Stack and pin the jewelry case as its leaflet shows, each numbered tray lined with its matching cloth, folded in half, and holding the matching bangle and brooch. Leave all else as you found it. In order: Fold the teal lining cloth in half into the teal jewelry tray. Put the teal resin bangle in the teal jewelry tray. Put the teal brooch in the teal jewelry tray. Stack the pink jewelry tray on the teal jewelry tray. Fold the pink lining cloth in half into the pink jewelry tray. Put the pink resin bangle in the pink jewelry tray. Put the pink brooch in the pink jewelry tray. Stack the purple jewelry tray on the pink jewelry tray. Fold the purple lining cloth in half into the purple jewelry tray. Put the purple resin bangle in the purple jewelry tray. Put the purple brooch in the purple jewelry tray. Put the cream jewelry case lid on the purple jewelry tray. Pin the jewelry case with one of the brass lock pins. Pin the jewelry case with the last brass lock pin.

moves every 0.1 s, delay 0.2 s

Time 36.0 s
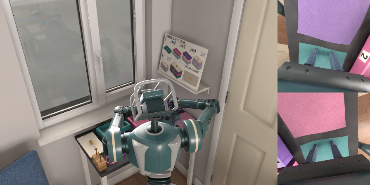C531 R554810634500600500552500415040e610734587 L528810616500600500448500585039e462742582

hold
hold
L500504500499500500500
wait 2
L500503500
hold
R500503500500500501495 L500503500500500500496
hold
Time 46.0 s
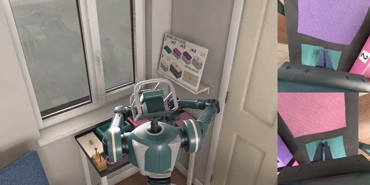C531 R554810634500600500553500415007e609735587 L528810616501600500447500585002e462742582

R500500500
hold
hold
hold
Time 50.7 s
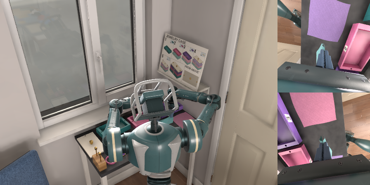C531 R550786631500600500552500415002e610725586 L524786614500600500447500585002e455729582

hold
R499499500 L498500499499501500500
R496499498 L495499499
R490497495501502500500 L488498497500501500500
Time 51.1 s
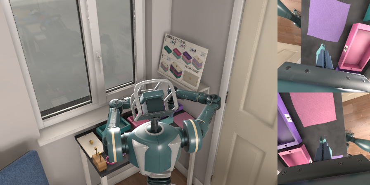C531 R550786631500600500552500415002e610725586 L524786614500600500447500585002e455729582

R484495492501503499500 L481496495500502500500
R481494489500503499500 L477495495500504500500
R479495488500504500500e489492505 L475495494500505501500
R478496488500506500500 L474495494500506501500
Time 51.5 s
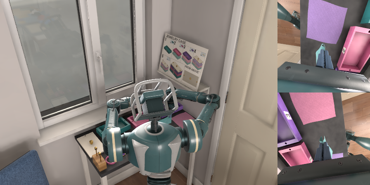C531 R545785629500600500550500413002e607724587 L518785612500600500450500586002e447728581

R478496488500507500500 L474495494499506500500
R478497487500507500500 L474496495499507500500
R478496487500507500500 L474497495499507501500
R477496487500507500500 L474496495500507501500e478495493
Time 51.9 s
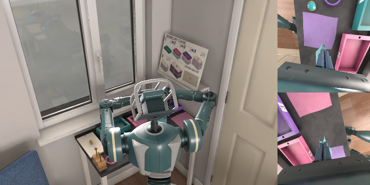C531 R535783623500600501542500409002e602721590 L507783610500600500458501591002e436728579

R477496488500507500500 L475496494500507500500e475496491
R478496488500507500500 L475496494500508500500e477497491
R478496488499507500500 L475497494499508500500
R479497488499507500500 L475497495499507500500
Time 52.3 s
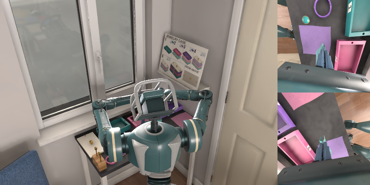C531 R526782619500600501533501406002e597720592 L497781608500600500466500594002e428726576

R482497489500506500500 L478497496500505500500
R488498493500504500500 L485498497500503501500
R495499497 L493498498500502501500
R499500500500501500500 L498499500
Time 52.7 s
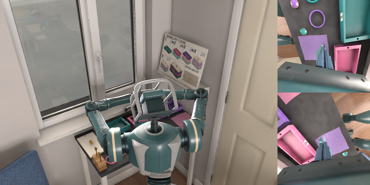C531 R517780613500600500524500403002e590718593 L487780606501600500476500597002e419727572

L499500500
hold
hold
hold
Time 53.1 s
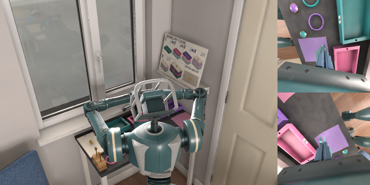C531 R515780612500600500522500402002e589718594 L485780605500600500478500598002e417726571

B501500505
R501501500500500499500 B502499516
B504498532
B507496547
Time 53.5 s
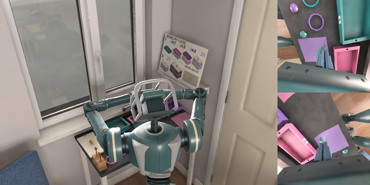C531 R514780613500600500523500403002e587718596 L484780605500600500477500597002e416726570

B509496559
B510496566
B510496569
B509495568
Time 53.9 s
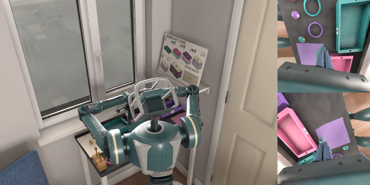C531 R501780615500600500535500406002e576718606 L472780604500600500465500594002e409726561

B509495563
B508496553
R501500501 B506498540
B503499525
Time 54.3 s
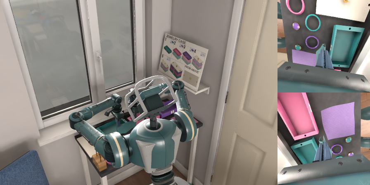C531 R477780614500600500555500416002e550718623 L451780597500600500445500584002e399726540

B501499510
hold
hold
hold
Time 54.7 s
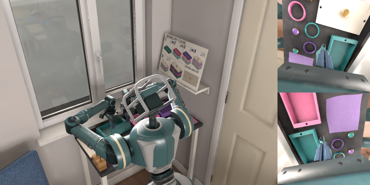C531 R470780613500600500560500420002e544718626 L445780594500600500440500580002e398726535

hold
hold
R500500500 L500500500
hold
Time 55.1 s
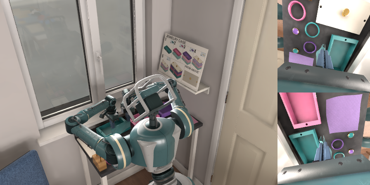C531 R471780613500600500560500420002e545718626 L446780594500600500440500580002e398726535

hold
hold
hold
hold
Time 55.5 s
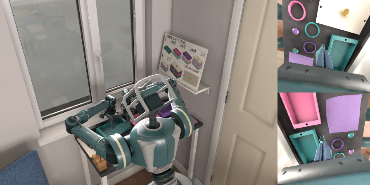C531 R471780613500600500560500420002e545718626 L446780594500600500440500580002e398726535

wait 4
R500501501 L499501500
R499503501 L499503501
R499505502 L499505501
R498505502 L499505501
R498505502 L498505501
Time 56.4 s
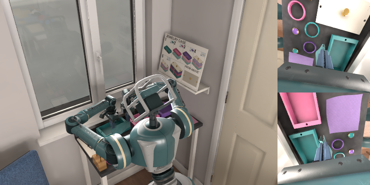C531 R471781613500600500560500420002e544718626 L446780594500600500440500580002e398727536

R498505502 L498505501
R498505502 L498505501
R499505501500499500500 L498505501500499500500
R499505501 L498505501
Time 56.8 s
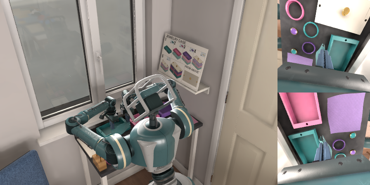C531 R470783614500600500560500420002e543719626 L445783595500600500440500580002e398728536

R498505502 L499505501
R498505502 L499505501
R498505502 L499506501
R498505502 L499505501
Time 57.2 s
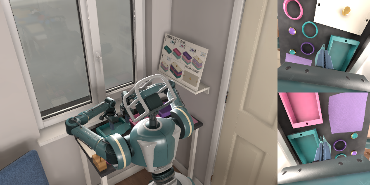C531 R469785615500600500560500420002e543721626 L444785595500600500439500580002e398729536

R498505502 L498505501
R498505501 L498505502
R498505501 L498505502
R499505502 L499505501
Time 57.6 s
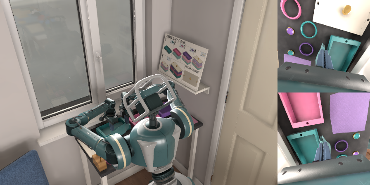C531 R468787615500600500561500420002e542722626 L444787596500600500439500580002e398731536

R499505502499499501500 L499505501
R498505503 L498504502500499500500
R497504503500500500500 L498504503
R497504503 L498504503
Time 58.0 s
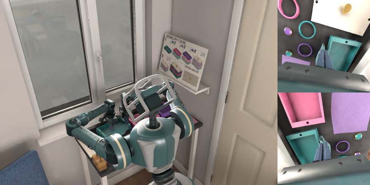C531 R467790616500600500561500421002e542723626 L443789596500600500439500579002e398732536

R498504503 L497504503
R498504504 L497504503
R497504504 L498504503
R497504503 L497504503
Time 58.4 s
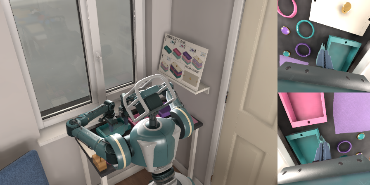C531 R466791618500600500561500421002e540724626 L442791598500600500439500579002e398733536

R497503503 L497504504
R497503504 L497503504
R497503504 L498503503
R497504503 L497504503
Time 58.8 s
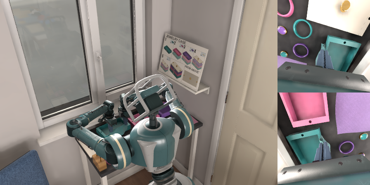C531 R465793619500600500561500421002e539725626 L441793599500600500439500579002e399734537

R498504503 L497504503
R498504504 L497503504
R497503504 L497503504
R497503504 L497503504
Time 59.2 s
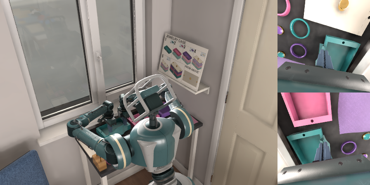C531 R464794621500600500561500421002e538726626 L440794601500600500439500579002e399735538

R497503504 L497503504
R497503504 L497502504
R497502504 L497502504
R497502504 L497502504
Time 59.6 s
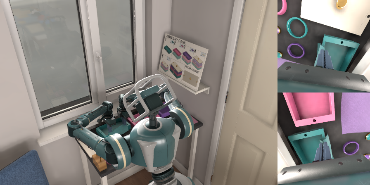C531 R462796622500600500561500421002e537727626 L438796602500600500439500579002e399735538

R497502504 L497502504
R497502504 L496502504
R497502504 L496502504
R497502504 L497502504
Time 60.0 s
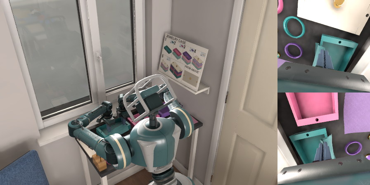C531 R461797624500600500561500421002e535728626 L437796604500600500439500579002e400736539

R497502505 L497502504
R497502504 L497502504
R496502504 L497502504
R497502504 L497503504
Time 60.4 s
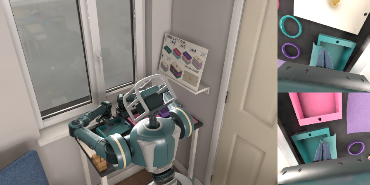C531 R460798626500600500561500421002e534729625 L436797606500600500439500579002e401737540

R497503504 L497503504
R497503504 L497503504
R497504504 L497503504e501498501
R497504503 L497504503
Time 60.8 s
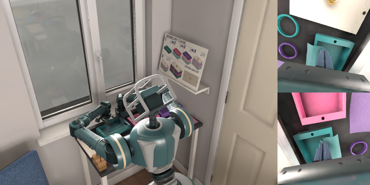C531 R458799628500600500561500421002e532730625 L434798608500600500439500579002e401737540

R498504503 L497503503
R498504503 L497504503
R497504504 L497504504
R497504504 L497504504
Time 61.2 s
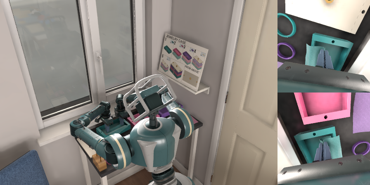C531 R457800629500600500561500421002e531731625 L433800609500600500439500579002e402737541

R497503504 L497503504
R497503504 L497503504
R497503504 L497503503
R497503504 L497503503
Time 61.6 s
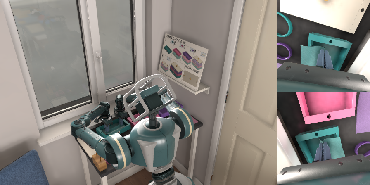C531 R456802631500600500561500421002e530732624 L432801611500600500439500579002e403738542

R497503504 L497503504
R497503504 L497503504
R497503504 L497502504
R497502504 L497502504
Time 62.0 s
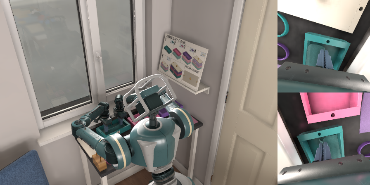C531 R455803633500600500561500421002e528733623 L431803613500600500439500579002e404739543

R497502504 L497502504
R497502504 L497502504
R497502504 L497502504
R497502504 L497502504
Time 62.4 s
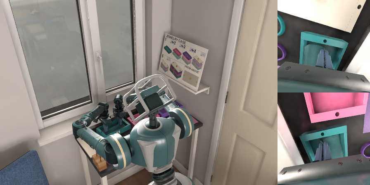C531 R453804634500600500561500421002e527734623 L429804614500600500439500579002e404740544

R496502505 L496502505
R496502505 L496501505
R497502504 L496501504
R498501503 L497501503
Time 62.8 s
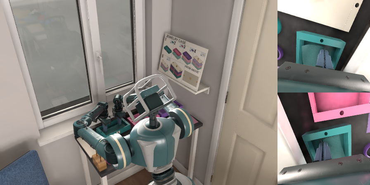C531 R452805636500600500561500421002e524735622 L428805616500600500439500579002e406741545

R498500503 L498501503
hold
hold
R500500500500500500516 L500500500500500500516
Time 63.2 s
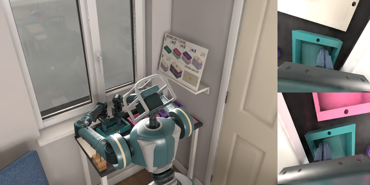C531 R451805637500600500561500421002e523736622 L427805618500600500439500579002e406741546

hold
hold
hold
hold
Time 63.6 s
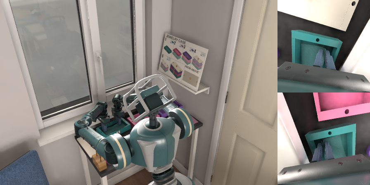C531 R451805638500600500561500421018e523736621 L427805618500600500439500579018e406741546

hold
R500499500 L500499500
R500497500 L500497500
R500492500 L500492500
R500487500 L500487500
R500484500 L500484500501500500500
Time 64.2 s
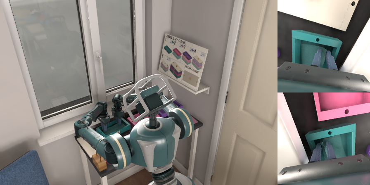C531 R451804638500600500561500421018e523735622 L427804618500600500439500579018e406740546

R500483500 L500483500
R501483499 L501483498
R503484497e502495502 L502483497e498488498
R503483496e504489501 L503483496
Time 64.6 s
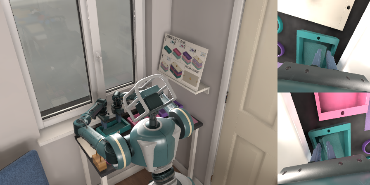C531 R451797637500600500561500421018e524731622 L427797618500600501439500579018e405737545

R503483496 L503483496
R503484496 L503484496
R503486497 L503486496
R502491498 L502491498
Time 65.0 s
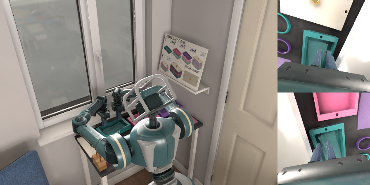C531 R452790636500600500561500421018e526727622 L428790616500600501439500579018e404733544

R501495499 L501495499
hold
hold
hold
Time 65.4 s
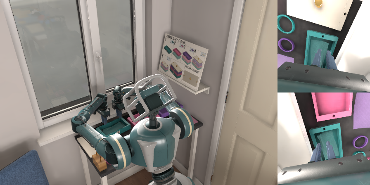C531 R453787635500600500561500421018e527726622 L429786615500600501439500579018e404731543

R501500498 L500501499
R503500495500499500504 L501501496500501500510
R508500488500498500500 L504501490
R512500481500497500505 L506500485500501500519
R515500476500496500500 L507500482
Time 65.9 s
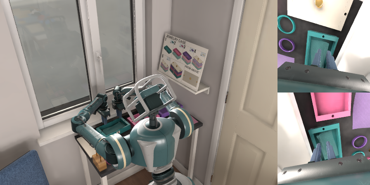C531 R453787634500600500561500421021e528725623 L429787614500600500439500579019e404731543

R516500474500495500505 L507501480500501500511
R517501473500495500500 L508502479
R517501473499495500504 L509501479499501500511e492496489
R517501473499495499500 L508501480
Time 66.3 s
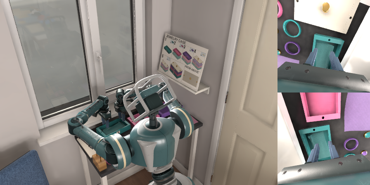C531 R460787623500600500567500425031e536723625 L432787606500600501441499580047e398732537

R517500474500495499504 L508501480499501500512
R517500474500495500500 L508501479
R517500473500495500504 L508501479500501500511
R517501473500495500500 L508501480500501500500
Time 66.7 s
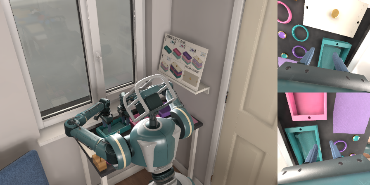C531 R468787611500600500572500431039e542722626 L436787597500600500442500581068e395731532

R516502473499495500503 L508502480500501500507
R515504474499495500500 L508505481
R515507474500495499500 L508508481499502499504
R514510474500495499500 L508510481
